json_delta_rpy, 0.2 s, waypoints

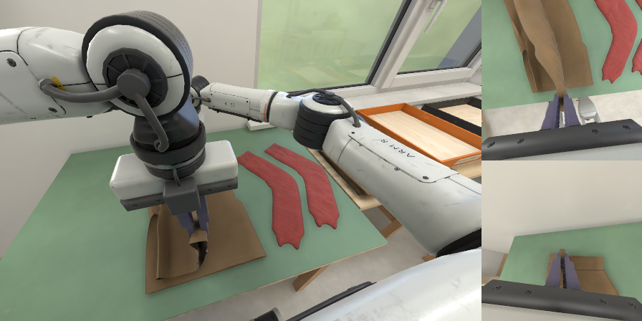R 732 32 113, 53 41 -75, -6 -86 -51, 7. L 307 -7 181, 0 2 -100, -7 -100 -2, 10. Base. Head -20 43. Camera 148 -28 476, 69 -25 -68, -34 -94 0

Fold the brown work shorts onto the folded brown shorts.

{"right": {"position": {"x": -0.9, "y": -7.6, "z": -7.8}, "rotation": {"roll": 0.6, "pitch": -0.2, "yaw": 0.0}, "grip": 0.06}, "left": {"position": {"x": -1.2, "y": -15.9, "z": -17.2}, "rotation": {"roll": 1.0, "pitch": 0.1, "yaw": 0.5}, "grip": 0.05}}
